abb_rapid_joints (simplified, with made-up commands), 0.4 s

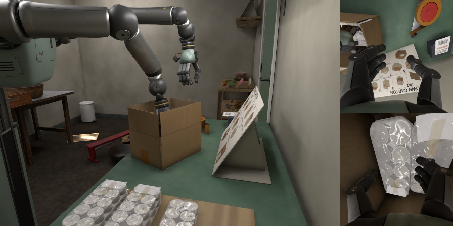R joints 94 -1 -128 74 -66 1 43, 587 -72 66, 16 -24 -96, -53 80 -29, 87, tips 0 -53 145, 23 51 146, 0 51 146, -23 51 146. L joints 107 -1 -131 37 -69 45 -13, 732 103 294, 8 -10 -99, 83 56 1, 48, tips 0 34 145, 23 -32 147, 0 -32 147, -23 -32 146. Torso joints 782. Base. Camera 429 -936 427, 17 95 -26, 98 -19 -3
T_ROB_R: MoveAbsJ [93.5,-0.9,-127.8,74.1,-65.6,0.6,43.4], v10, fine, tool0;
T_ROB_R: g_MoveTo 86.8;
T_ROB_R: Set_thumb [0.0,-53.3,144.6];
T_ROB_R: Set_index [23.0,51.3,146.3];
T_ROB_R: Set_middle [0.0,51.2,146.1];
T_ROB_R: Set_ring [-23.0,51.2,146.2];
T_ROB_L: MoveAbsJ [107.4,-1.2,-130.7,36.7,-69.0,44.5,-13.3], v10, fine, tool0;
T_ROB_L: g_MoveTo 47.8;
T_ROB_L: Set_thumb [0.0,33.8,145.0];
T_ROB_L: Set_index [23.0,-31.8,146.7];
T_ROB_L: Set_middle [0.0,-31.7,146.6];
T_ROB_L: Set_ring [-23.0,-32.0,146.4];
Set_torso [782.1];
Set_base [0.0,0.0,0.0];

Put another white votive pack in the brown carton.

T_ROB_R: MoveAbsJ [93.5,-0.6,-128.2,73.9,-65.6,0.6,42.4], v10, fine, tool0;
T_ROB_R: g_MoveTo 75.8;
T_ROB_R: Set_thumb [0.0,-47.2,144.6];
T_ROB_R: Set_index [23.0,45.4,146.3];
T_ROB_R: Set_middle [0.0,45.3,146.1];
T_ROB_R: Set_ring [-23.0,45.2,146.2];
T_ROB_L: MoveAbsJ [107.4,-1.2,-130.8,36.7,-69.0,44.6,-13.3], v10, fine, tool0;
T_ROB_L: g_MoveTo 48.1;
T_ROB_L: Set_thumb [0.0,34.2,145.1];
T_ROB_L: Set_index [23.0,-32.0,146.7];
T_ROB_L: Set_middle [0.0,-31.8,147.0];
T_ROB_L: Set_ring [-23.0,-32.2,146.5];
